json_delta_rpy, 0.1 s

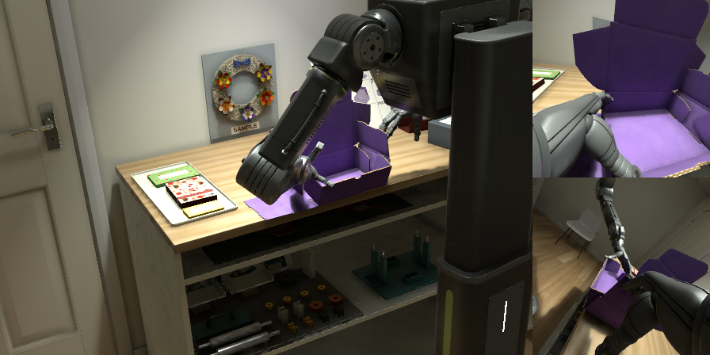R 362 -192 969, 6 25 -97, 21 94 26, 81, tips 13 -13 102, 18 89 104, 4 92 105, -11 93 101, -23 89 85. L 400 72 906, 2 -76 -65, -100 0 -2, 81, tips 13 31 89, 18 -110 89, 5 -112 89, -10 -113 86, -26 -105 70. Base. Camera -881 991 1597, 79 -47 -40, -53 -84 -7

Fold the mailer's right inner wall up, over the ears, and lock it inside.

{"right": {"position": {"x": 1.3, "y": 0.0, "z": 0.4}, "thumb": {"thumb_x": 0.1, "thumb_y": 3.9, "thumb_z": 1.7}, "index": {"index_x": -0.1, "index_y": -6.3, "index_z": 3.0}, "middle": {"middle_x": -0.7, "middle_y": -6.2, "middle_z": 2.1}, "ring": {"ring_x": 0.0, "ring_y": -5.3, "ring_z": 1.3}, "little": {"little_x": 0.6, "little_y": -5.9, "little_z": 3.3}}, "left": {"position": {"x": 1.6, "y": -0.3, "z": 0.0}, "rotation": {"roll": -0.3, "pitch": -0.2, "yaw": 0.5}, "thumb": {"thumb_x": 0.4, "thumb_y": -3.9, "thumb_z": 4.0}, "index": {"index_x": 0.1, "index_y": 4.0, "index_z": 4.0}, "middle": {"middle_x": 5.9, "middle_y": 3.8, "middle_z": 3.2}, "ring": {"ring_x": -3.1, "ring_y": -1.6, "ring_z": 0.2}, "little": {"little_x": 1.1, "little_y": 4.4, "little_z": 5.6}}}
